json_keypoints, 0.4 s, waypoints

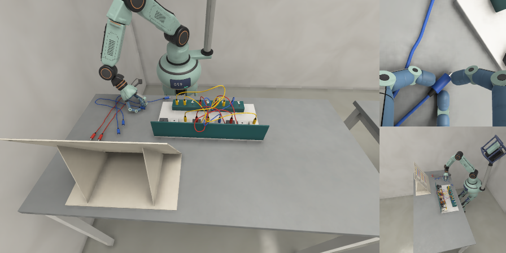R 346 -230 8, 25 53 -81, 96 0 29, 25, tips 0 -20 131, 18 11 133, -18 11 132. Base. Camera 1130 -36 688, -67 6 -74, 11 99 -2
{"arm": {"points": [316.0, -294.2, 105.4, 324.4, -230.4, 1.6, 367.7, -230.6, 14.9], "thumb": [0.0, -19.8, 131.4], "index": [18.5, 10.6, 132.6], "middle": [-17.7, 11.1, 132.5]}, "base": [0.0, 0.0, 0.000]}

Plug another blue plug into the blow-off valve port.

{"arm": {"points": [316.6, -294.4, 100.4, 329.1, -230.4, -2.1, 365.1, -230.6, 9.1], "thumb": [0.0, -15.7, 132.9], "index": [14.5, 8.6, 132.6], "middle": [-14.4, 8.3, 132.3]}, "base": [0.0, 0.2, 0.000]}
